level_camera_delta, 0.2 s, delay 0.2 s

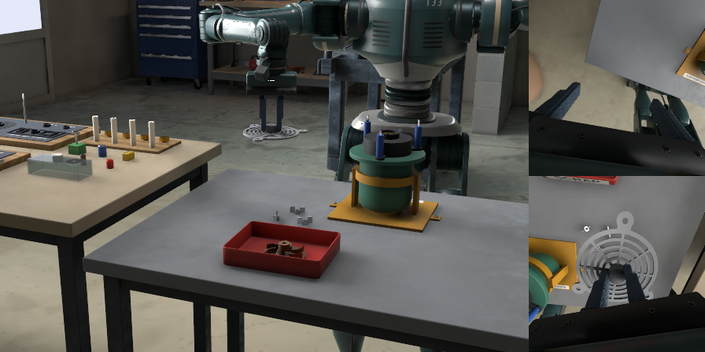R 16 384 1655, -1 100 0, -100 -1 4, 24. L 684 289 1665, 0 100 0, -97 0 24, 110. Base. Camera 599, 0 29 96, 100 0 0

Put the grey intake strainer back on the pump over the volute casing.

R596462502500499500476 L500500500 B500500500
